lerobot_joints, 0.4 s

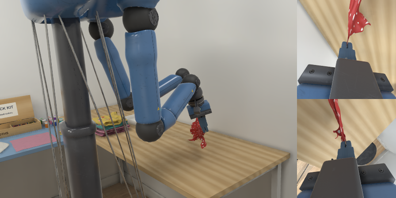R joints -26 -5 122 -8 -102 -40, 417 -84 971, 28 -2 -96, 86 -44 26, 2. L joints -6 9 105 -1 -98 -110, 540 169 970, 28 -2 -96, -86 44 -26, 2. Torso joints 777. Base. Camera -304 -1041 1368, 42 88 -20, 89 -44 -7
{"right_j1.pos": -26.3, "right_j2.pos": -5.0, "right_j3.pos": 121.6, "right_j4.pos": -8.1, "right_j5.pos": -102.2, "right_j6.pos": -40.0, "right_grip.pos": 2, "left_j1.pos": -6.3, "left_j2.pos": 9.2, "left_j3.pos": 104.9, "left_j4.pos": -0.9, "left_j5.pos": -97.7, "left_j6.pos": -110.2, "left_grip.pos": 2, "t1.pos": 776.9, "forward.pos": 0.0, "left.pos": 0.0, "turn_left.pos": 0.0}

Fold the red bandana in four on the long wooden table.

{"right_j1.pos": -28.1, "right_j2.pos": -5.8, "right_j3.pos": 122.2, "right_j4.pos": -10.1, "right_j5.pos": -103.5, "right_j6.pos": -30.9, "right_grip.pos": 1, "left_j1.pos": -7.7, "left_j2.pos": 13.2, "left_j3.pos": 99.4, "left_j4.pos": 0.8, "left_j5.pos": -96.3, "left_j6.pos": -116.3, "left_grip.pos": 0, "t1.pos": 776.9, "forward.pos": 0.0, "left.pos": 0.1, "turn_left.pos": 0.0}
